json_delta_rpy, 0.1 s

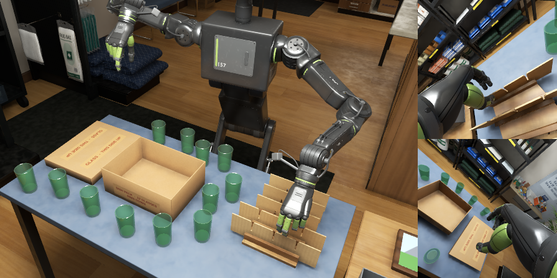R 371 -323 403, 0 0 -100, 100 0 0, 43, tips 15 7 125, 16 86 126, 6 44 74, -10 40 66, -21 39 60. L 620 358 127, 4 0 -100, -99 11 -4, 20, tips 15 -29 125, 24 -65 125, 6 -64 125, -10 -40 66, -21 -39 60. Base. Camera 1390 402 981, -75 -29 -60, -38 92 3

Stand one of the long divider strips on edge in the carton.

{"left": {"position": {"x": 2.2, "y": -1.4, "z": -5.2}, "rotation": {"roll": 0.0, "pitch": 0.0, "yaw": -0.3}}}
